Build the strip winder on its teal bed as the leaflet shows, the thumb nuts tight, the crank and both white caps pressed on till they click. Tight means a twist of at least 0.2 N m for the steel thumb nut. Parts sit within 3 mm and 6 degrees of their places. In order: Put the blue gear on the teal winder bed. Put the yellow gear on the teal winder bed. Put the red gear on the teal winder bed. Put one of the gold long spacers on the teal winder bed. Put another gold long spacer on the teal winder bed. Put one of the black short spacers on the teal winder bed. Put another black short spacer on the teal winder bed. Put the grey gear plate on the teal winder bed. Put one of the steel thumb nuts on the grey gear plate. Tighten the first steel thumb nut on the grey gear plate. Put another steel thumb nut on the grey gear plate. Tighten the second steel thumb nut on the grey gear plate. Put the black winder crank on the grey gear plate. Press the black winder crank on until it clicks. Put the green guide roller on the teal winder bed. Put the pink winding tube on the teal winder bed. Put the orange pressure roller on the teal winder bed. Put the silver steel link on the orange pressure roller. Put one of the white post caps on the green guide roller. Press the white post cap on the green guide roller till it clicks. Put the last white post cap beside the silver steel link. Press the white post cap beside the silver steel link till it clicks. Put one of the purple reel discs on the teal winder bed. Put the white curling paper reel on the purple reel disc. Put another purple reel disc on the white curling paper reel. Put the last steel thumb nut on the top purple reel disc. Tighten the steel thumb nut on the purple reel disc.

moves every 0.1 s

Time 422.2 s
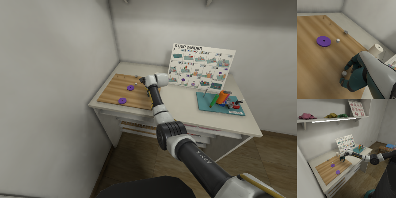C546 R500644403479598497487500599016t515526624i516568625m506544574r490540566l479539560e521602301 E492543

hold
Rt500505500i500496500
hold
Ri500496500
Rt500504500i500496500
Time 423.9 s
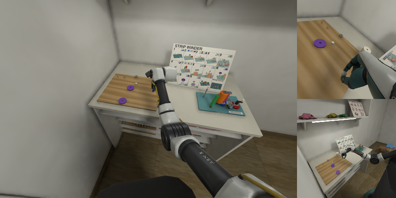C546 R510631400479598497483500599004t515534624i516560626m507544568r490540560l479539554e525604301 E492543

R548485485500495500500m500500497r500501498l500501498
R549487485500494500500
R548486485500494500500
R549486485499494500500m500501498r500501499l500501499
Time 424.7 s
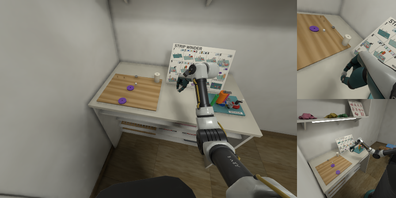C546 R551621388480598494467500594004t515534624i516560626m507545564r490542558l478541552e560608297 E492543

R549486485499495500500
R548486485499495501500
R548486485500495501500
R548486485500495500500
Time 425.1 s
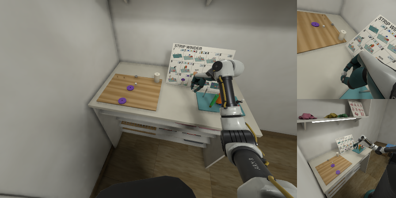C546 R572616382481598492460500592004t515534624i516560626m507545564r490542557l478541552e579603293 E492543

R548486485500494500500
R548485485500494500500
R549485485500495500500
R548486485500495500500
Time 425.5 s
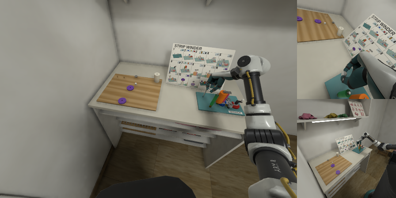C546 R592611376481598490453500588004t515534624i516560626m507545564r490542557l478541552e594594289 E492543

R545487485500495500500
R528491490
R510495496
hold
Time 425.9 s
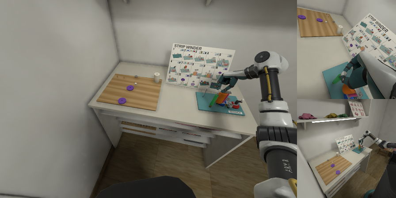C546 R602608373481598489450500586004t515534624i516560626m507545564r490542557l478541552e599587288 E492543

R498498499
hold
hold
hold
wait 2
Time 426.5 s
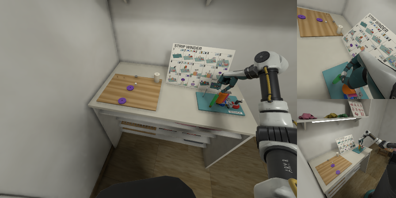C546 R602608373482598489450500587004t515534624i516560626m507545564r490542557l478541552e599587288 E492543

R499503498500499500500
R499507497501499499500
R499508497
R499506498
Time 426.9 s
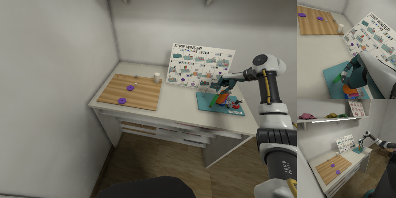C546 R602611373482598490449500586004t515534624i516560626m507545564r490542557l478541552e600589286 E492543

R499507499
R498509499
R499506498
R499501498
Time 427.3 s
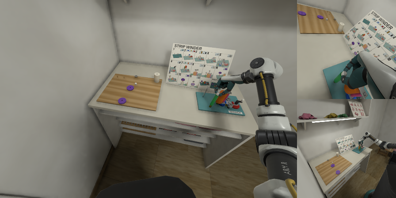C546 R602615373482598490449500586004t515534624i516560626m507545564r490542557l478541552e599590286 E492543

R499498498500500500500
hold
Rt501505499i501494498
Rt500502500i500498500
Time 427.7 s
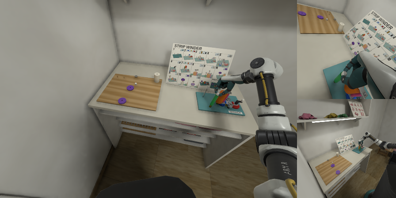C546 R602615373482598490449500586005t515533624i516560626m507545564r490542557l478541552e599590286 E492543

Rt500499500i500501500
Rt500497500i500503500
Rt500495500i500505500
hold
R499498499t500498500i499503500m500500502r500500502l500500502
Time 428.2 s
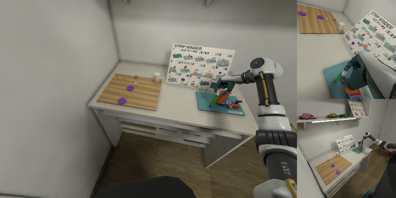C546 R602615373482598490449500586011t515529624i515565626m507545564r490542557l478541552e599590286 E492543

Rm500499505
Rm500500504r500498506l501497503
Rm500499506l501498504
R499496499m499499505r500499505l500500503
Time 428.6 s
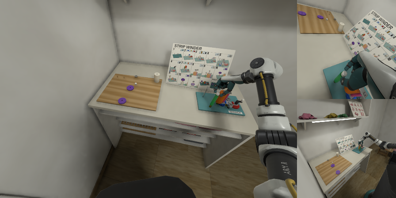C546 R602615373482598490449500586012t515529624i515567626m507544569r490540562l479539556e599590286 E492543

R498490499502500497500i500499499r500500502l500501503
R498484498503500494500m500500502r500500502l500500502
R498486498503500495500i500499500m500500502
hold
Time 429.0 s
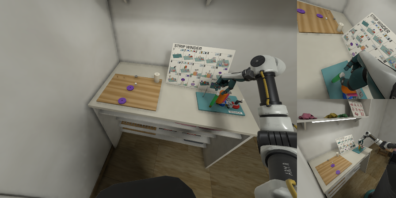C546 R602611373488599493449500586011t515529624i515566625m506543573r490540565l478539559e600590285 E492543

Rr500500501l501500501
R499499499
hold
hold
Rt500505500i501494500
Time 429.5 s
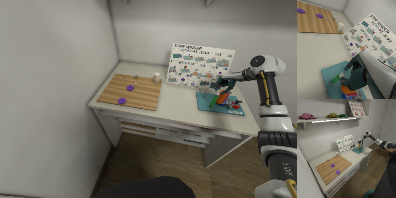C546 R602611373488599493449500586011t515529624i515566626m506543574r490540566l479539560e600590285 E492543

hold
Rt500505500i501493500
Rt500505500i500493500
Rt500504500i500494500
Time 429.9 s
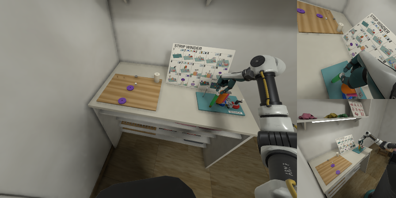C546 R602611373488599493449500586002t515534624i516558626m506543574r490540566l479539560e600590285 E492543

Rt500505500i501493499
Rt500505500
Rt500505500
R499499498
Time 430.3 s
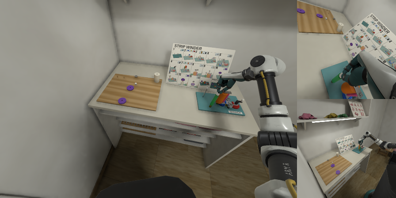C546 R602611373488599493449500586000t515539625i517552625m506543574r490540566l479539560e600590285 E492543

R499500498t500505498i500495498m500500499r500500499l500500499
R499502499m500500497r500500497l500500497
R499503499i501495499
R499504499m500500497r500500497
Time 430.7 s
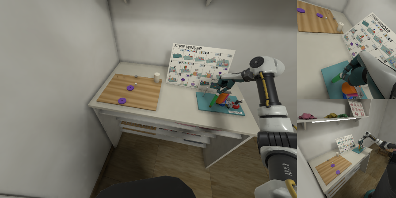C546 R602612373488599493449500586000t515540624i517551625m506543572r490540564l479539557e600590285 E492543

R499505498t501506498i501494498m500500497r500500497l500501498
R499506498m500500497l501501498
R499507498m500500497r500501498l501501498
R499507498r500501498l500500498
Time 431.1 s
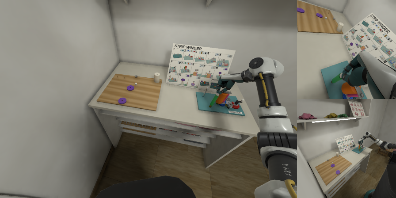C546 R602612374488599494449499586000t515540624i517551625m506543568r490541561l479541554e601591285 E492543

Rm500501498
Rr500501498l500500499
R500508498
R500505498
R499501498
R499497498
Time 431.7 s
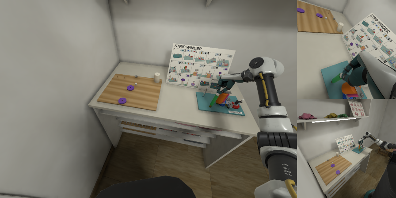C546 R602612373488599494449499586000t515540624i517551625m506544566r490542559l478540553e601590285 E492543

R499494498
R499492498
hold
hold
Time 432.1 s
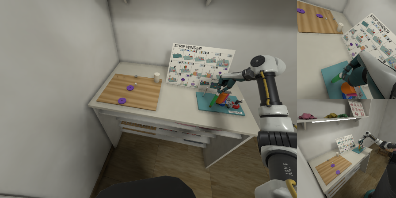C546 R602611373488599493449500586000t515540624i517551625m506544566r490542559l478540553e600590285 E492543

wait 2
Rt501504499i501496499r500500501
Rt500498500i499504500m500499503r500500502l500500502
Rt500491500i499512500m500500506r500499505l500499503
Rt500488500i498514500m500500506r500500504
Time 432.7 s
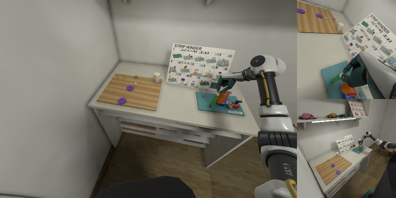C546 R602611373488599493449500586000t515535624i516557625m506544571r490541562l478540556e600590285 E492543

Rm500500505r500501503
Rt500495500m500500502r500500502l500500502
Rm500500501
hold
R499500499499500501500r500499501l501500502
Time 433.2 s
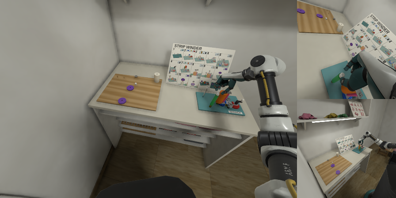C546 R602611373488599493449500586012t515528624i515565625m506544574r490541565l478540558e600590285 E492543

R500503499497500504500
R500507499497500505500
R500510499
R499508499500500501500
